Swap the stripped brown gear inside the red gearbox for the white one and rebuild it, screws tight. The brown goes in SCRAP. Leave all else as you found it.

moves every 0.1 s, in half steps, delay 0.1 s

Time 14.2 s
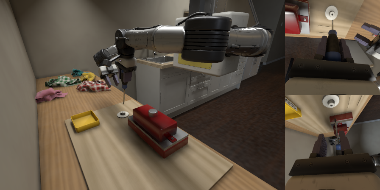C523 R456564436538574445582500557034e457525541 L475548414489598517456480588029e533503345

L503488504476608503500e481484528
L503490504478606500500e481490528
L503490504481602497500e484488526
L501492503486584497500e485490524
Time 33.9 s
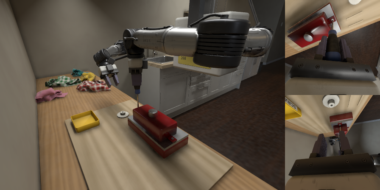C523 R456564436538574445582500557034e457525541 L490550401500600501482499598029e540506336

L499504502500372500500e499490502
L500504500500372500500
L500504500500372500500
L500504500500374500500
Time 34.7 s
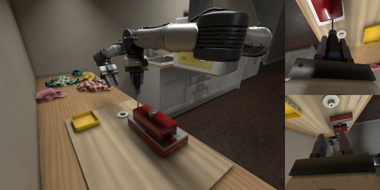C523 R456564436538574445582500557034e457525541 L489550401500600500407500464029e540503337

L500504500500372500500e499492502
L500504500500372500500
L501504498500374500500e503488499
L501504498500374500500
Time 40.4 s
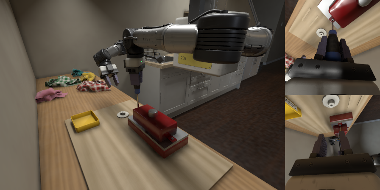C523 R456564436538574445582500557034e457525541 L489550401500600500491500400029e540503337

L501504498500372500500e503488499
L500504500500372500500
L500504500500382500500
L500496500500422500500
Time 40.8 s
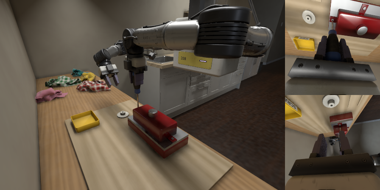C523 R456564436538574445582500557034e457525541 L489550401500600500571500430029e540501337

L500488500500474500500
L500486500500542500500
L500492500500594500500e501500498
L500498500500618500500e497508501
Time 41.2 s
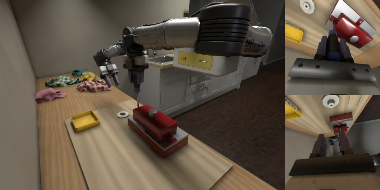C523 R456564436538574445582500557034e457525541 L489548401500600500572500431029e540500337

L499498502500624500500
L499500502500624500500
L500500500500624500500e500504500
L500500500500624500500
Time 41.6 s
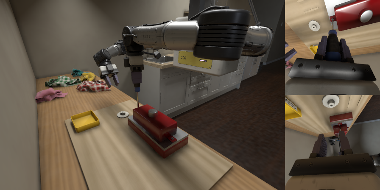C523 R456564436538574445582500557034e457525541 L489548401500600500493500400029e540503337

L500500500500624500500
L501500503500624500500
L502500501499626502500
L502500501499626502500e501504498
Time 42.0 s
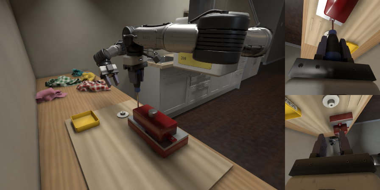C523 R456564436538574445582500557034e457525541 L489548401500600500419500442029e539505337

L500500500500624500500
L500498500500624500500
L500500500500624500500
L503500499500624500500e500504500
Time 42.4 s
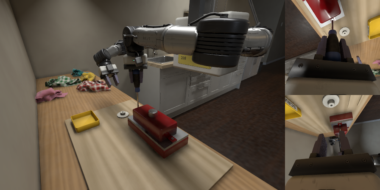C523 R456564436538574445582500557034e457525541 L489548401500600500403500525029e539506337

L501500498500626500500
L501500498500626500500
L500500500500624500500e501506498
L500500500500624500500
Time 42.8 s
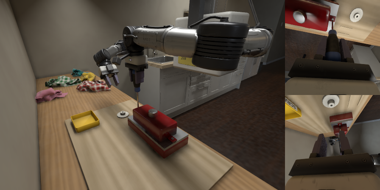C523 R456564436538574445582500557034e457525541 L490548401500600500458500591029e539507336

L500500500499626502500
L498502499500626500500e500502500
L499504497500616500500
L499510497500576500500
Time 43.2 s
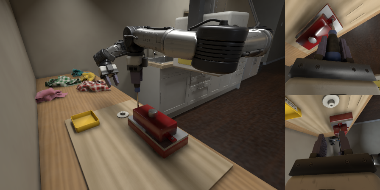C523 R456564436538574445582500557034e457525541 L489548401500600500543500590029e539508337

L500514500500532500500
hold
L500506500
hold
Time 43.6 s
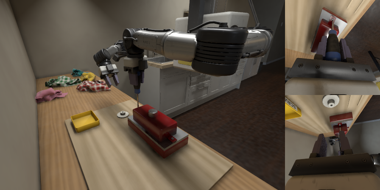C523 R456564436538574445582500557034e457525541 L489550401500600500563500577029e539509336

hold
L502504501500450500500
L502504501500402500500
L502504501500376500500
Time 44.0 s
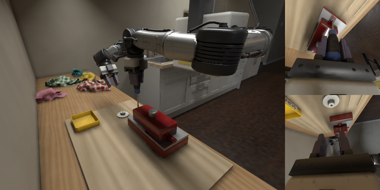C523 R456564436538574445582500557034e457525541 L489550401500600500536500593029e539510336

L502504501500372500500e499492502
L499504502500372500500
L499504502500374500500
L499504502500372500500
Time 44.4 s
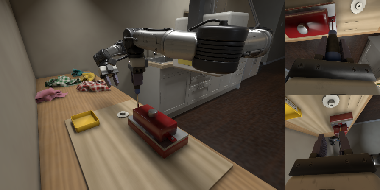C523 R456564436538574445582500557034e457525541 L489550401500600501451500587029e539508336

L500504500500372500500
L500504500500374500500e499492502
L500504500500372500500
L500504500498372499500
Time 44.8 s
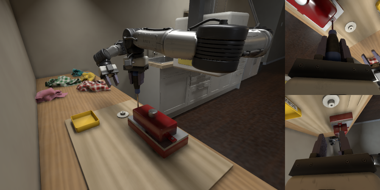C523 R456564436538574445582500557034e457525541 L489550401500600501402500518029e539507336

L500504500498372499500
L500504500498372499500
L500504500500372500500e499492502
L500504500500372500500
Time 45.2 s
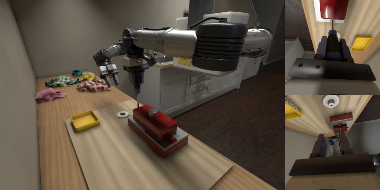C523 R456564436538574445582500557034e457525541 L489550401500600500424500435029e539507337

L498504499500372500500
L501504498500374500500
L501504498500374500500
L501504498500372500500e504492497
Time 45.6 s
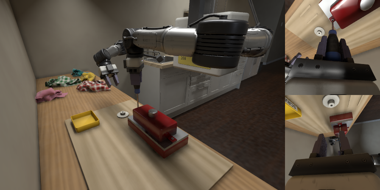C523 R456564436538574445582500557034e457525541 L489550401500600500502500400029e540506337

L501504498500372500500
L501504498500372500500
L500502500500380500500
L500494500500422500500
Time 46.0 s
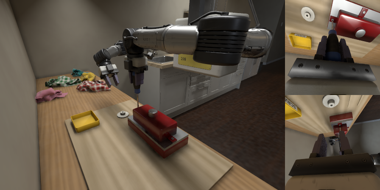C523 R456564436538574445582500557034e457526541 L489550401500600500577500437029e540504336

L502484501
L502480501500508500500
L502482501500532500500e499488502
L504484505500560500500e499488502
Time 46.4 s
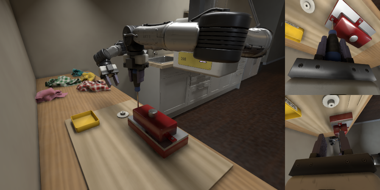C523 R456564436538574445582500557034e457525541 L489547401500600500580500439029e540503337

L511484513500584500500
L519490519500600500500
L526494525500608500500
L528498528500610500500
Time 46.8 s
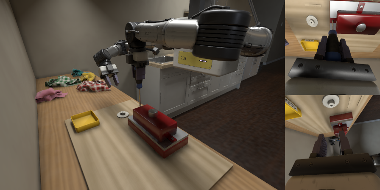C523 R456564436538574445582500557034e457525541 L493544404500600500525501403029e539503337

L532498530498612499500
L533500528498612499500e491504509
L531500527500612500500e495500504
L530500520501610498500
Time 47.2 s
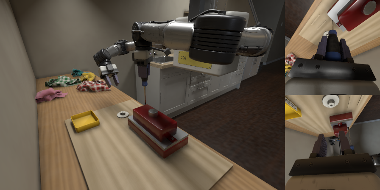C523 R456563436538574445582500557034e457524541 L499544410500600500449500414029e538503338

L528502510501612498500
L526498493500612500500
L523502478500612500500
L522500466500612500500
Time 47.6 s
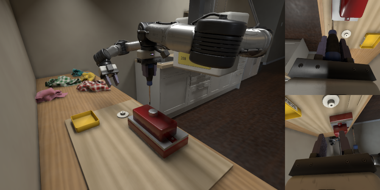C523 R456563436538574445582500557034e457525541 L505544410500600500403500476029e540506336

L521502464500612500500
L521502464500612500500
L519502463500612500500e534504470
L520502461500612500500e537504468
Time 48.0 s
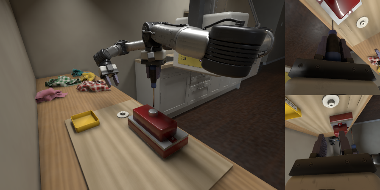C523 R456564436538574445582500557034e457525541 L509545402500600500415500552029e546509330

L520502461500612500500
L522502462500612500500
L519500463500612500500
L519500463500612500500
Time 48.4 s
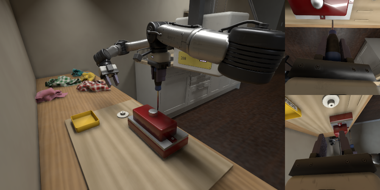C523 R456564436538574445582500557034e457525541 L513545395500600500477500597029e554511324

L519502463500612500500
L518504465500608500500
L515506472500598500500
L510506480500574500500e523502487
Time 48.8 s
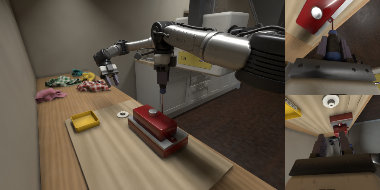C523 R456564436538574445582500557034e457525541 L517546388500600500550500587029e561514320

L506506489500550500500
L503502495500526500500
L501502498
hold
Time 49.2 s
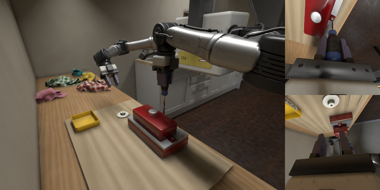C523 R456564436538574445582500557034e457525541 L518547386500600500568499573029e563514319

hold
L497504501
L497508501499500502500
L497512501
L500512500
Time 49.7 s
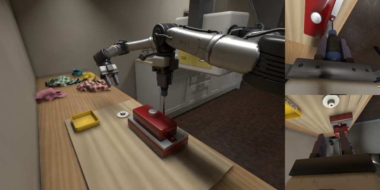C523 R456564436538574445582500557034e457525541 L518548386500600500568500573029e563515319

L500512500
L500510500
L500510500
L500510500
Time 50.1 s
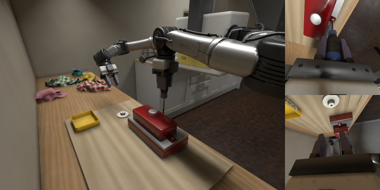C523 R456564436538574445582500557034e457525541 L517550386500600500568500573029e563517319

hold
hold
hold
L500506500500452500500
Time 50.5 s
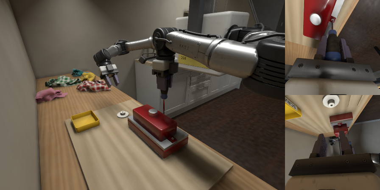C523 R456564436538574445582500557034e457525541 L517550386500600500568500573029e563517319

L500506500500402500500
L502506501500376500500
L502506501499374502500
L501506503499374502500
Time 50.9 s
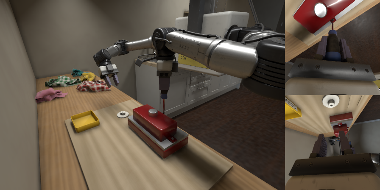C523 R456564436538574445582500557034e457525541 L518550386500600500500500600029e563517319

L499506502500374500500
L499506502500374500500e501496498
L499504502500374500500
L500504500500374500500
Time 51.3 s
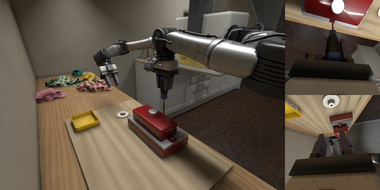C523 R456564436538574445582500557034e457525541 L517551386500600500423500563029e563516319

L499504502500374500500
L500504500500374500500
L500504500500372500500
L498504499500374500500
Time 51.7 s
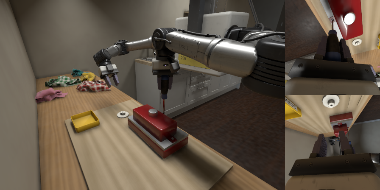C523 R456564436538574445582500557034e457525541 L517551386500600500402500480029e563516319

L498504499500374500500
L500504500500374500500e504494497
L500504500499374502500
L500504500500374500500
